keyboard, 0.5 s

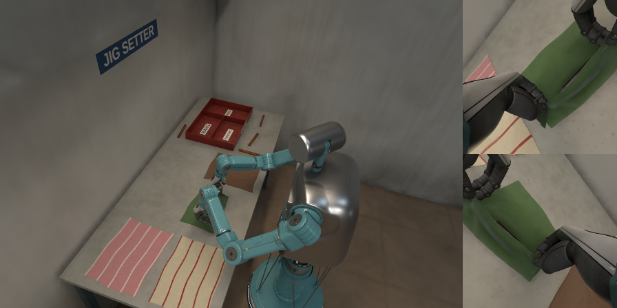R 14 1238 1076, 42 91 -9, -88 42 20, 0, tips 16 44 122, 20 57 124, 4 55 124. L -41 1238 905, 40 90 -16, 84 -43 -34, 0, tips 16 -43 122, 21 -55 124, 4 -51 123. Base. Camera 1292, 4 66 75, 100 -6 0

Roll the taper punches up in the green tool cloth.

R> a11 f14 w3 k2 e1 l8 L> a10 f14 w3 k3 l8
